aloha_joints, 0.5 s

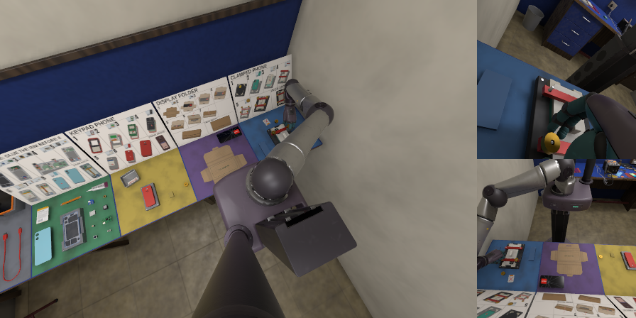R joints 62 102 63 43 101 -102 -2, 397 -386 57, -3 1 -100, -95 30 3, 31, tips 14 24 124, 24 70 126, 6 70 126, -10 42 57, -22 41 51. Torso joints 875. Base. Camera -6 129 933, 33 -14 -93, -39 -92 0
[1.088, 1.773, 1.104, 0.753, 1.759, -1.783, -0.029, 0.32, 0.014, 0.024, 0.124, 0.024, 0.070, 0.126, 0.006, 0.070, 0.126, -0.010, 0.042, 0.057, -0.022, 0.041, 0.051, 0.875, 0.000, 0.000, 0.000]

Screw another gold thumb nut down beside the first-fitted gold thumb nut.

[1.199, 1.579, 0.864, 1.423, 1.222, -1.410, -0.578, 0.41, 0.015, 0.020, 0.124, 0.024, 0.074, 0.125, 0.006, 0.074, 0.125, -0.010, 0.041, 0.063, -0.022, 0.040, 0.058, 0.876, 0.000, 0.000, -0.001]
